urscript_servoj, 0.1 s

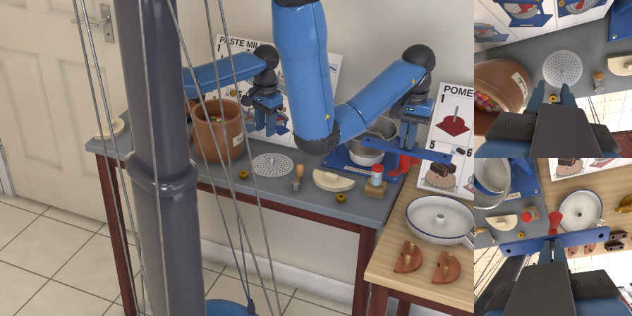R joints 4 4 107 0 -112 -29, 450 -243 209, 0 0 -100, 41 -91 0, 9. L joints -14 -15 110 0 -95 14, 332 156 116, 0 1 -100, 1 -100 -1, 33. Torso joints 845. Base. Camera -722 -1023 1087, 52 65 -56, 77 -64 -3
servoj([0.0715, 0.0712, 1.8761, -0.0051, -1.9508, -0.4997]) # right
rq_move(232) # right
servoj([-0.2407, -0.2679, 1.9243, -0.0085, -1.6612, 0.2524]) # left
rq_move(166) # left
set_torso([0.845])
set_base([0.000, 0.000, 0.0000])

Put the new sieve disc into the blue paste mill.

servoj([0.0715, 0.0707, 1.8788, -0.0048, -1.9527, -0.4996]) # right
rq_move(255) # right
servoj([-0.3138, -0.2474, 1.8154, -0.0006, -1.5679, 0.3128]) # left
set_base([0.000, 0.000, -0.0002])
